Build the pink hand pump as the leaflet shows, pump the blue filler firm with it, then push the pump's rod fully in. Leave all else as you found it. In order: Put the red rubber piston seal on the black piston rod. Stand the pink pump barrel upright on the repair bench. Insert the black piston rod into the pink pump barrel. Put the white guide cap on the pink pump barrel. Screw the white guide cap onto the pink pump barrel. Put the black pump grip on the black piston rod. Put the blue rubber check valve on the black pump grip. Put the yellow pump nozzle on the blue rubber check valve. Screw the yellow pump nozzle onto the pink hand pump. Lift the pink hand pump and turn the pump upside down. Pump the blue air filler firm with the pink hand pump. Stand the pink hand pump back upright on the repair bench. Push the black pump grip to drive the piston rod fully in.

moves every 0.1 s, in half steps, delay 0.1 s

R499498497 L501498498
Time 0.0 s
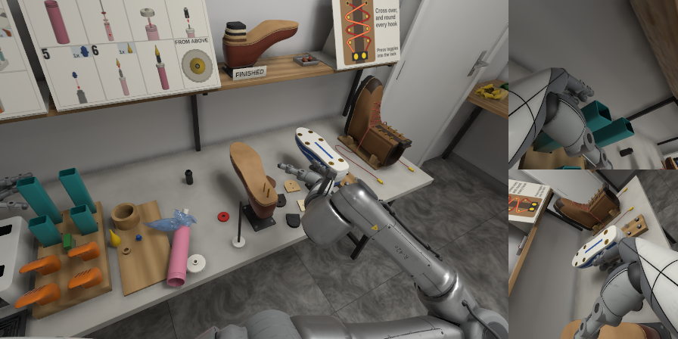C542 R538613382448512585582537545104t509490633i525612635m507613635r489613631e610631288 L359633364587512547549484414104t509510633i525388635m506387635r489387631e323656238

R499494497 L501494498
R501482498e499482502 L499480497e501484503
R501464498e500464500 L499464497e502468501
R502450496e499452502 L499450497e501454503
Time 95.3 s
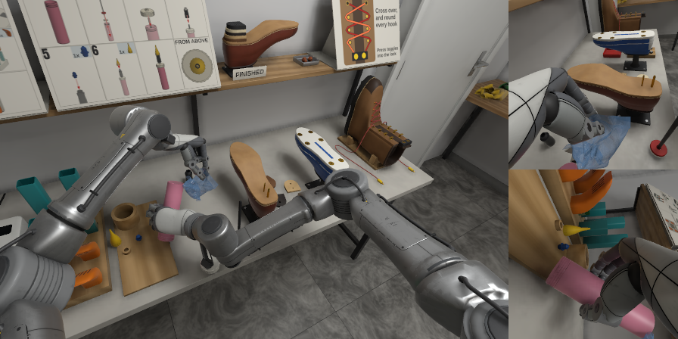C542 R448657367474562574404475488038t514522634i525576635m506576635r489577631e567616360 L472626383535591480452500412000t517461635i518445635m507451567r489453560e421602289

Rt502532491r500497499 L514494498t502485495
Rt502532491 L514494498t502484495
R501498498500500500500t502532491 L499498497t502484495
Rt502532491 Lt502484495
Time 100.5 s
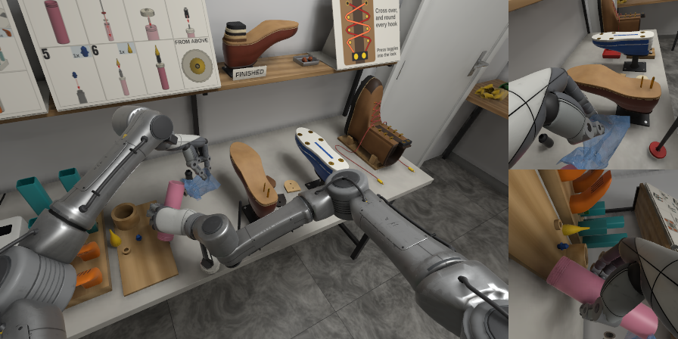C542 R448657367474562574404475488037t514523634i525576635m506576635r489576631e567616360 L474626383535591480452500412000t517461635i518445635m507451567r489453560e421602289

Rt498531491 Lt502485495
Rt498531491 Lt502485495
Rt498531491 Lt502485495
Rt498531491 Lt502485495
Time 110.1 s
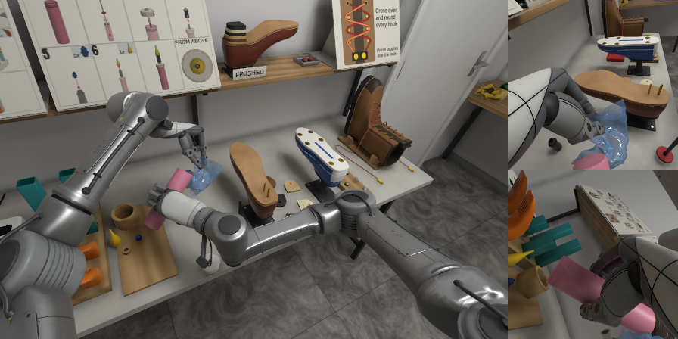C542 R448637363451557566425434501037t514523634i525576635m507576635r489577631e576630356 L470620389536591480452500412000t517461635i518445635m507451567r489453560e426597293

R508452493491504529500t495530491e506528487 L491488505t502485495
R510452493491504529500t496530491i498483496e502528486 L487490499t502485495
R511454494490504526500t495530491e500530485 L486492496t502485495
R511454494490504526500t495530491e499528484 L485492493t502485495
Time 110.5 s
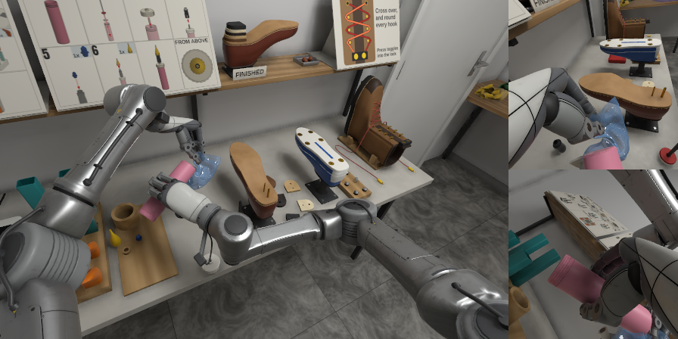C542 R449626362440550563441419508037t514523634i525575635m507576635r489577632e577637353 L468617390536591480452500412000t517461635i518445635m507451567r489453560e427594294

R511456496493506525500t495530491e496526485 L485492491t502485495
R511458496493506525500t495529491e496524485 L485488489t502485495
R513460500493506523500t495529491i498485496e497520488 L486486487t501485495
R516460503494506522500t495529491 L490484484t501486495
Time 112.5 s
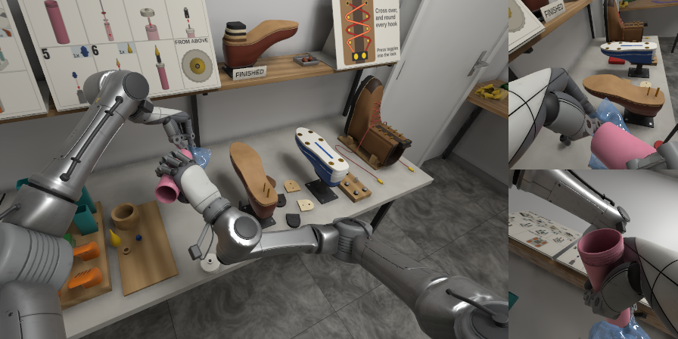C542 R454608360428534560474406523001t518542630i524557631m506563633r489577631e575646347 L463610386535591479451499413000t517457635i518441636m507451567r489453560e423590292

Rt501518493 Lt501488496
Rt501518493 Lt501488496
Rt501518493 Lt501488496
Rt501518493 Lt501488495
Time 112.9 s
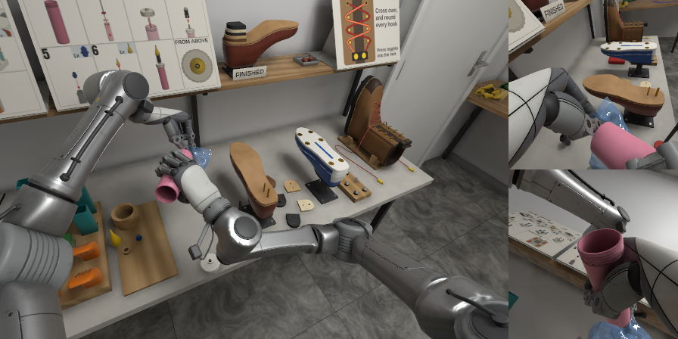C542 R454608360428534560474406523001t518543630i524557631m506563633r489577631e575646347 L463610386535591479451499413000t517456635i518441637m507451567r489453560e423590292

Rt501518493 Lt501488495
Rt501518493 Lt501488495
Rt501518493r500495499 Lt501488496
Rt501518493 Lt501488496
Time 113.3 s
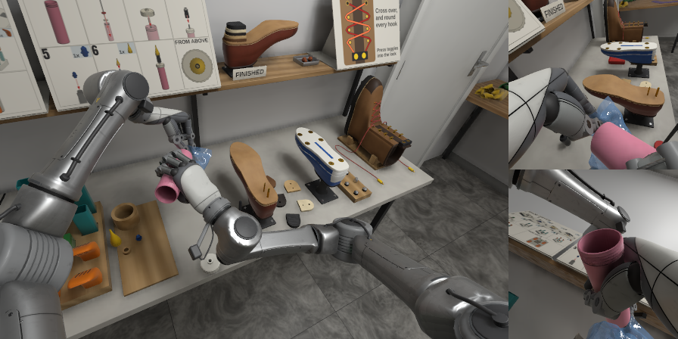C542 R454608360428534560474406523001t518543630i524557631m506563633r489577631e575646347 L463610386535591479451499413000t517456635i518441637m507451567r489453560e423590292

Rt501518493 Lt501488496
Rt501518493 Lt501488495
Rt501518493 L500502496t501488495
Rt501518493 L503502499t501488495
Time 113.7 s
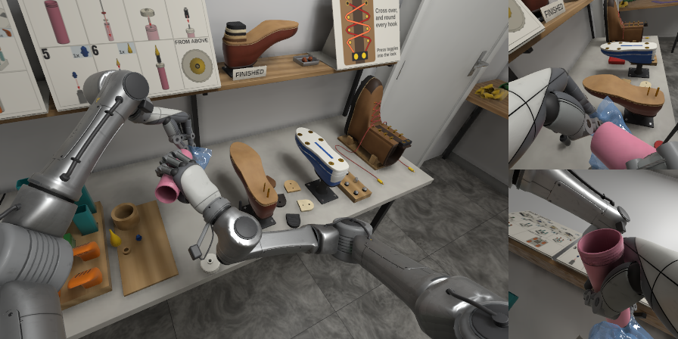C542 R454608360428534560474406523001t518543630i524557631m506563633r489577631e575646347 L463610386535591479451499413000t517456635i518441637m507451567r489453560e423590292

Rt501518493 L503500504t501488496
Rt501518493 L504500506t501487496
Rt501518493 L505500509t501487496
Rt501517493 L505500509t501487495
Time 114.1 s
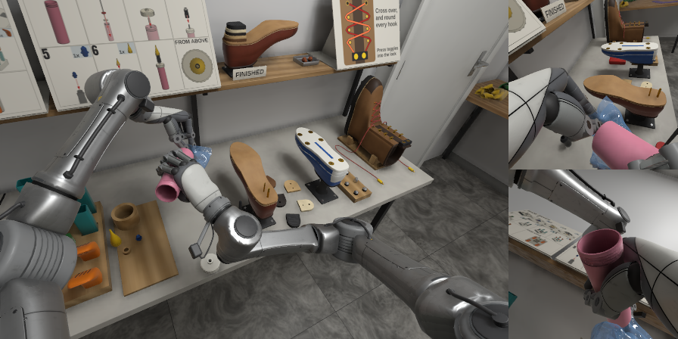C542 R454608361428534560474406523001t518543630i524557632m506562633r489577631e575646347 L463610387535591479452499413000t517457635i518442636m507451567r489453560e425590293

Rt500513495i500498499m500499499 L504498506t501488496i502515495
Rt500509497i500500501m500501500r500496499 Lt501490497i502513496
Rt500509497 L503498499t501489497
Rt500512496i499497499m500499500 Lt501489496i502513495
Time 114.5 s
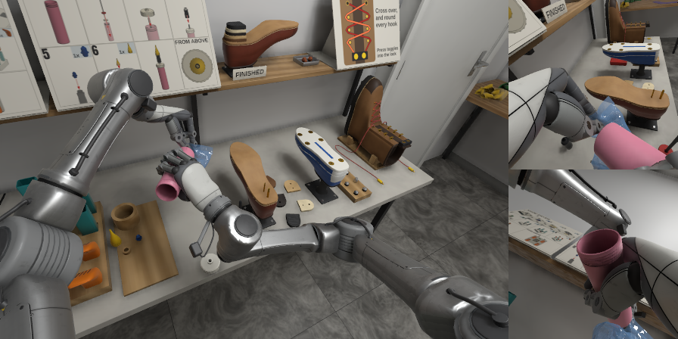C542 R454608361428534560474406523001t518543630i524558632m506563633r489577631e575646347 L464610389536591480452500412000t517458635i518443636m507451567r489453560e426590294

Rt500510497m500499500r500497499 Lt501488496
Rt500509497m499500500 Lt501488496
Rt500511496i500497499m500500499 Lt501488496i502514495
Rt500510497i500499500 Lt501488496
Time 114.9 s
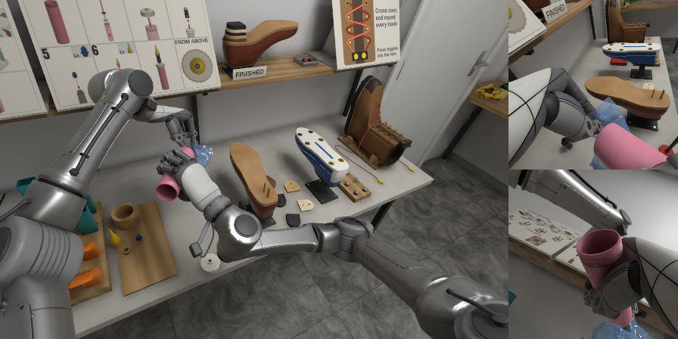C542 R454608361428535560474406523002t518543630i523558632m506563633r489578631e575646347 L464610389536591480452500412000t517458635i518443636m507451567r489453560e426590294

Rt500511497i500497500m500498500 L502498496t501488496
Rt500512496 Lt501488496
Rt500511496 Lt501487496i502515495
Rt500511496i500495498 Lt502487496i503515495
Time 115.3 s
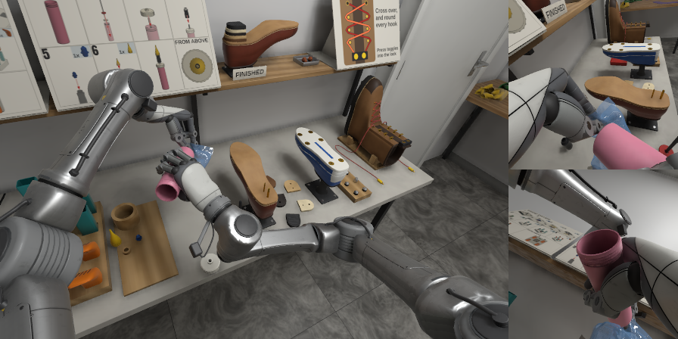C542 R454608361428535560474406523002t518542631i524559633m506563633r489578631e575646347 L464610389536591480452500412000t517458635i518443636m507451567r489453560e426590294

Rt500511496 Lt502487496
Rt500511496 Lt502486496i503515495
Rt500511496i499497499 Lt502486495
Rt500511496 Lt501485495i501515494
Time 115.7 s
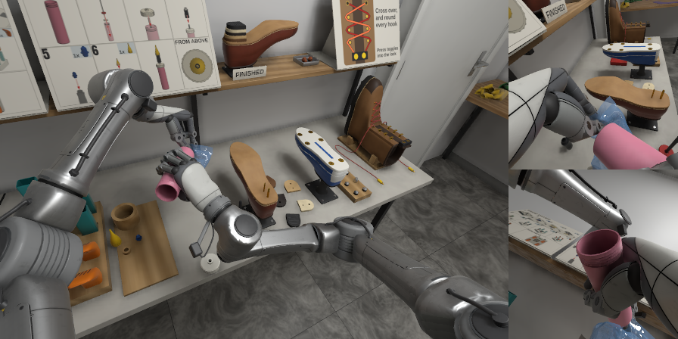C542 R454608361428535560474406523001t518543631i524558632m506563634r489578631e575646347 L464610389536591480452500412000t517459635i519444636m507451567r489453560e426590294

Rt500511496 Lt502485495
Rt500511496 Lt502485495
Rt500511496 Lt502485495
Rt500511496 Lt502485495
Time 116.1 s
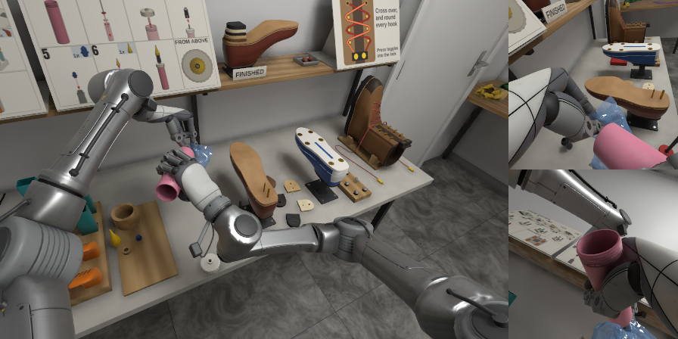C542 R454608361428535560474406523001t518543631i523558632m506562634r489578631e575646347 L464610389536591480452500412000t517459635i518444636m507451567r489453560e426590294

Rt500511496 Lt502485495
Rt500511496 Lt502485495
Rt500511496 Lt502485495
Rt500511496r500497500 Lt502485495
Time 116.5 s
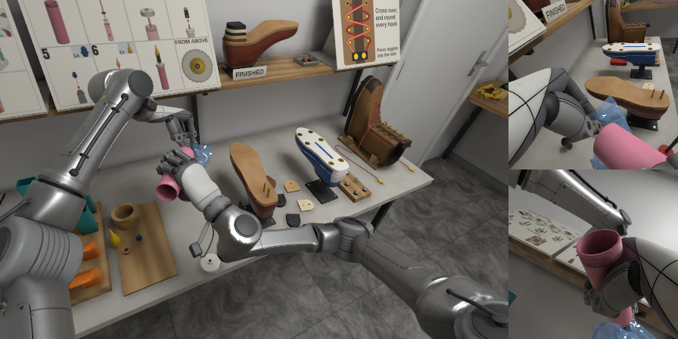C542 R454608361428535560474406523001t518543631i523558632m506562634r489578631e575646347 L464610389536591480452500412000t517459635i518444636m507451567r489453560e426590294

Rt500511496 Lt502485495
Rt500511496 Lt502485495
Rt500511496m500499499r500496499 Lt502485495
Rt500511496 Lt502485495
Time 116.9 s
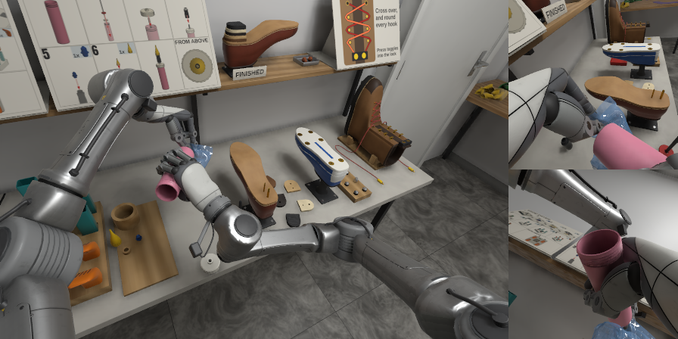C542 R454608361428535560474406523001t518543631i523558632m506562634r489578632e575646347 L464610389536591480452500412000t517459635i518443636m507451567r489453560e426590294

Rt500511496 Lt502485495
Rt500511496 Lt502485495
Rt500511496 Lt502485495
Rt500511496 Lt502485495
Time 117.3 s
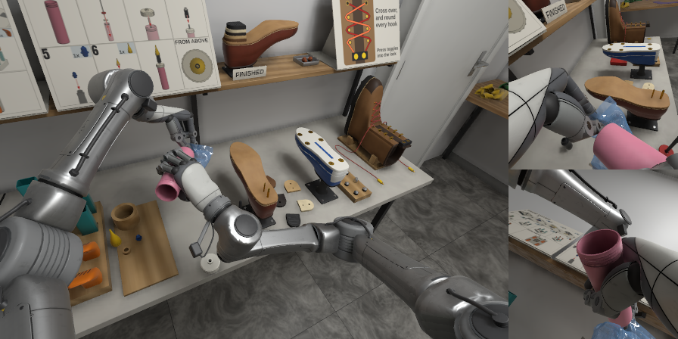C542 R454608361428535560474406523001t518543631i523558632m506563633r489578631e575646347 L464610389536591480452500412000t517459635i518444636m507451567r489453560e426590294

Rt500511496 Lt502485495
Rt500511496 Lt502485495
Rt500511496 Lt502485495
Rt500511496 Lt502485495
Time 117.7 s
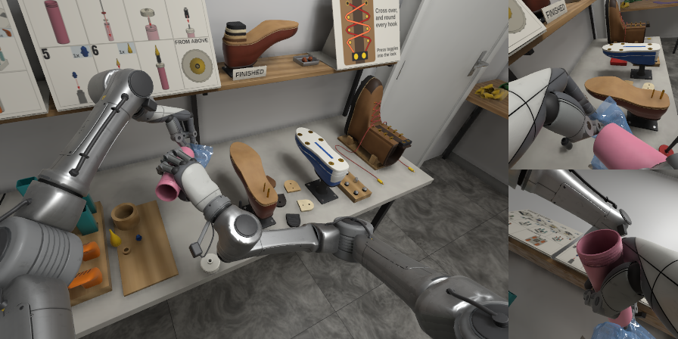C542 R454608361428535560474406523001t518543631i523558632m506563633r489578631e575646347 L464610389536591480452500412000t517459635i518444636m507451567r489453560e426590294

Rt500511496 Lt502485495
Rt500511496 Lt502485495
Rt500511496 Lt502485495
Rt500511496 Lt502485495
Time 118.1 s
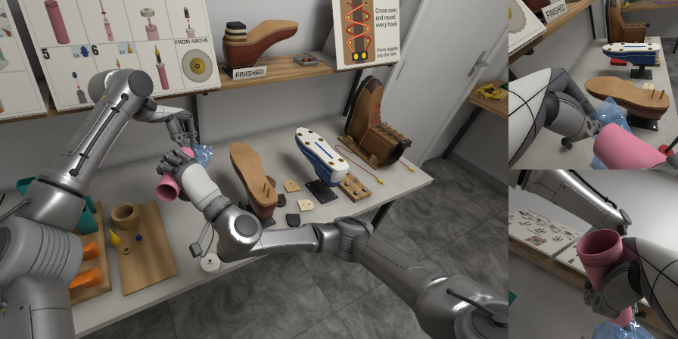C542 R454608361428535560474406523001t518543631i523558632m506563633r489578631e575646347 L464610389536591480452500412000t517459635i518444636m507451567r489453560e426590294

Rt500511496 Lt502485495
Rt500511496 Lt502485495
Rt500511496 Lt502485495
Rt500511496 Lt502485495
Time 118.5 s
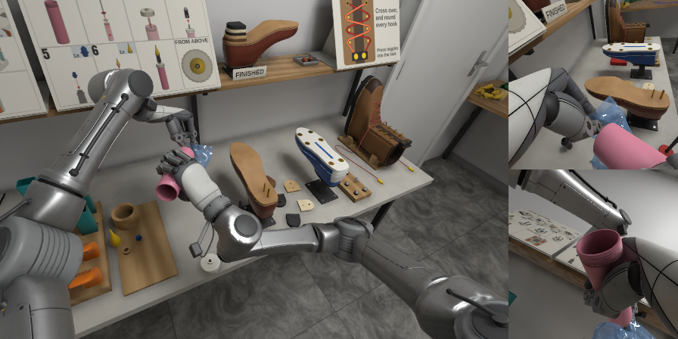C542 R454608361428535560474406523001t518543631i523558632m506563633r489578631e575646347 L464610389536591480452500412000t517459635i518444636m507451567r489453560e426590294

Rt500511496 Lt502485495
Rt500511496 Lt502485495
Rt500511496 Lt502485495
Rt500511496r500497500 Lt502485495
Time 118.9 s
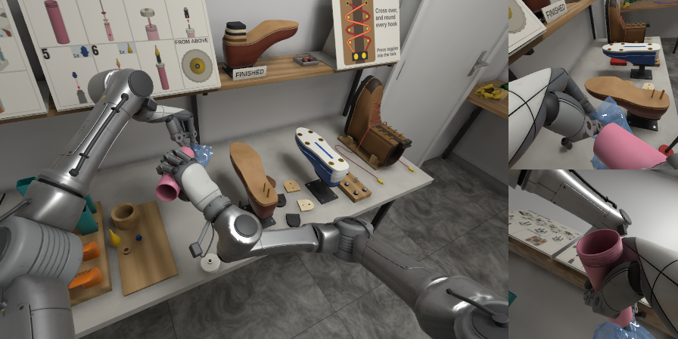C542 R454608361428535560474406523001t518543631i523558632m506563633r489578631e575646347 L464610389536591480452500412000t517459635i518443636m507451567r489453560e426590294

Rt500511496 Lt502485495
Rt500511496 Lt502485495
Rt500511496r500496499 Lt502485495
Rt500511496 Lt502485495
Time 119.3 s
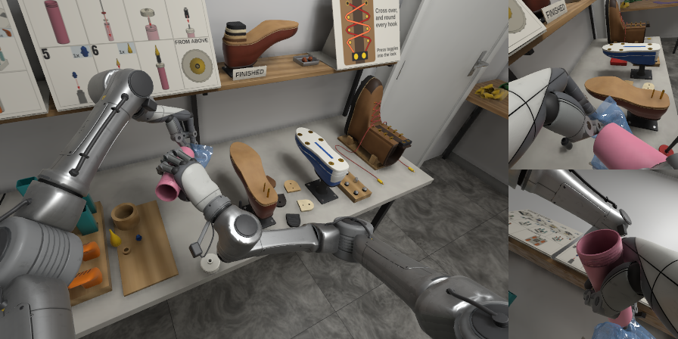C542 R454608361428535560474406523001t518543631i523558632m506563633r489578632e575646347 L464610389536591480452500412000t517459635i518443636m507451567r489453560e426590294

Rt500511496 Lt502485495
Rt500511496 Lt502485495
Rt500511496 Lt502485495
Rt500511496 Lt502485495
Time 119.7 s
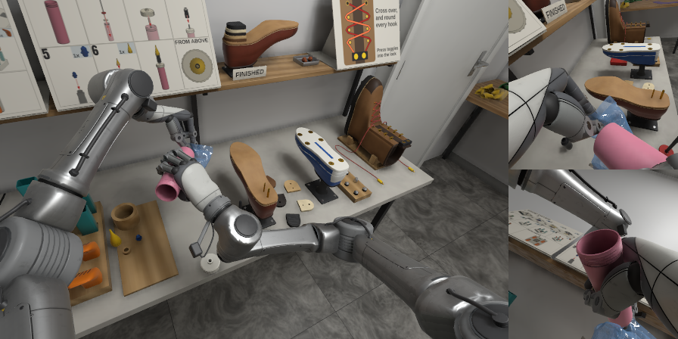C542 R454608361428535560474406523001t518543631i523558632m506563633r489578631e575646347 L464610389536591480452500412000t517459635i518443636m507451567r489453560e426590294

Rt500511496 Lt502485495
Rt500511496 Lt502485495
Rt500511496 Lt502485495
Rt500511496 Lt502485495
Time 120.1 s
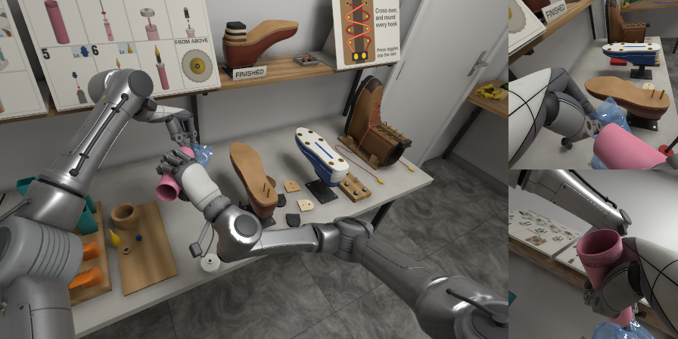C542 R454608361428535560474406523001t518543631i523558632m506563633r489578631e575646347 L464610389536591480452500412000t517459635i518443636m507451567r489453560e426590294

Rt500511496 Lt502485495
Rt500512496 Lt502485495
Rt500512496 Lt502485495
Rt500512496 Lt502485495
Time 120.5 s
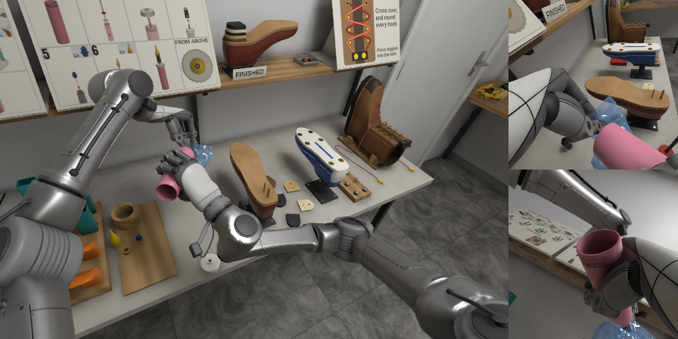C542 R454608361428535560474406523001t518543631i523558632m506563633r489578631e575646347 L464610389536591480452500412000t517459635i518443636m507451567r489453560e426590294

Rt500512496 Lt502485495
Rt500512496 Lt502485495
Rt500512496 Lt502485495
Rt500512496i500497500 Lt502485495
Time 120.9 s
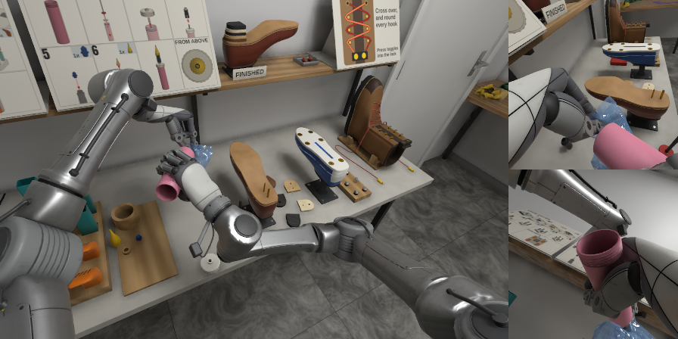C542 R454608361428535560474406523002t518543631i523558632m506563633r489578631e575646347 L464610389536591480452500412000t517459635i518443636m507451567r489453560e426590294

Rt500512496 Lt502485495
Rt500512495i500496499 Lt502485495
Rt500512496 Lt502485495
Rt500512496 Lt502485495
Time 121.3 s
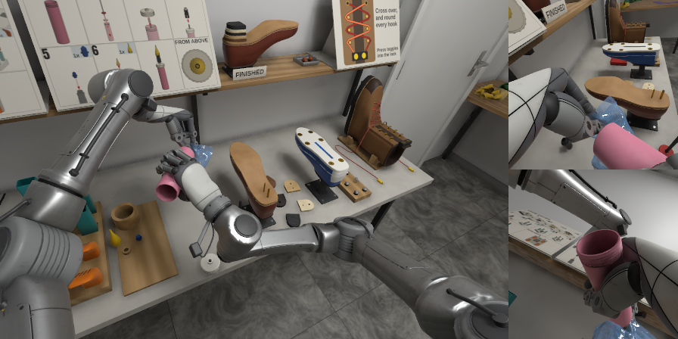C542 R454608361428535560474406523002t518543631i524560633m506563633r489578631e575646347 L464610389536591480452500412000t517459635i518443636m507451567r489453560e426590294

Rt500511496 Lt502485495
Rt500512496 Lt502485495
Rt500512496 Lt502485495
Rt500512496 Lt502485495
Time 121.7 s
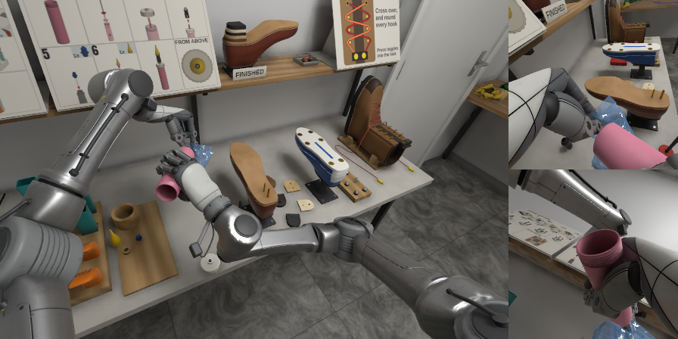C542 R454608361428535560474406523002t518543631i524559633m506563633r489578631e575646347 L464610389536591480452500412000t517459635i518443636m507451567r489453560e426590294

Rt500512496 Lt502485495
Rt500512496 Lt502485495
Rt500512496r500497500 Lt502485495
Rt500512496 Lt502485495
